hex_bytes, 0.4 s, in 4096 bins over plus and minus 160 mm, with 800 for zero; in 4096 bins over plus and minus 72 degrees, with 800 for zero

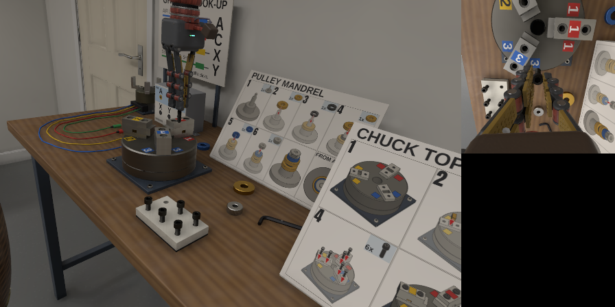R -100 196 726, 0 100 -1, 62 1 78, 14. Camera 408, 5 41 91, 99 -11 0

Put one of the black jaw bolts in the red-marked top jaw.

A3DAEF7928058003AEFFF
